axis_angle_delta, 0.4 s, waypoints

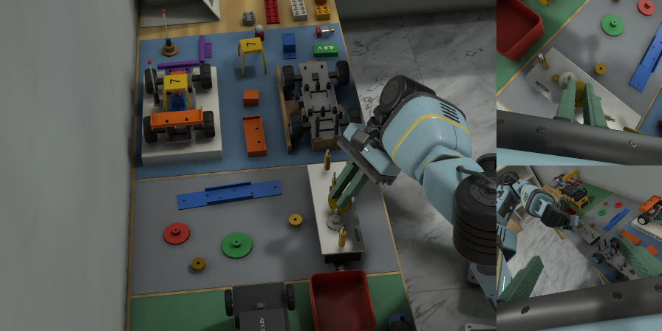R 409 -38 1157, 15 87 -48, 97 -22 -10, 110. L 447 358 865, 44 42 -80, 70 -72 1, 12. Base. Camera 373 1171 1887, 18 -63 -75, -97 -23 -5

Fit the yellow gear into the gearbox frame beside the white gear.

left position: 0.0 0.0 -1.0; rotation: -0.17 0.54 -0.82 0.8; gripper: 0.0
base: -0.1 0.0 0.0
